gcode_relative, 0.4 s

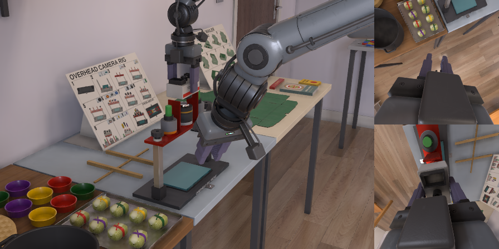R 508 -19 1086, 0 0 -100, 94 -34 0, 60. L 376 422 1076, 33 -46 -83, -81 -58 0, 25. Base. Camera 266 1311 1480, 16 -92 -35, -99 -17 0

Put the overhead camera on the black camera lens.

T1 G91 G1 X0.1 Y0.1 Z-4.9 A0.0 B0.0 C0.0 S48.4
